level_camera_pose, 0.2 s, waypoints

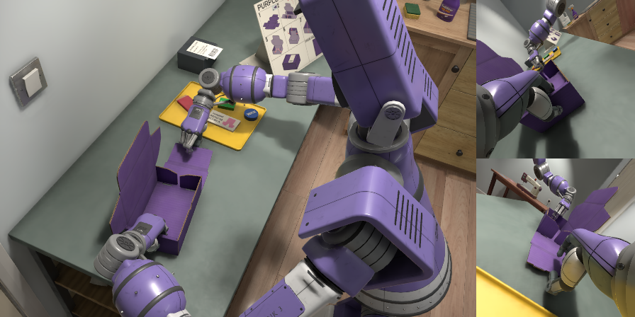R -64 976 881, -13 93 -34, -33 -36 -87, 22, tips 17 20 107, 17 70 107, 6 43 74, -10 40 66. L -130 950 544, 3 98 21, -30 21 -93, 3, tips 17 -39 123, 24 -58 125, 7 -57 124, -10 -44 55. Base. Camera 994, 6 75 66, 100 -8 0
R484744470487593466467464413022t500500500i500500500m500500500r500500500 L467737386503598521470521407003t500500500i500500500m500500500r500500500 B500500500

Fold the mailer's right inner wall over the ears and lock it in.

R483743469487593465467462413007t501510497m500500499 L468741386507598520471521407000t502475488i497515494m498511494r500500501
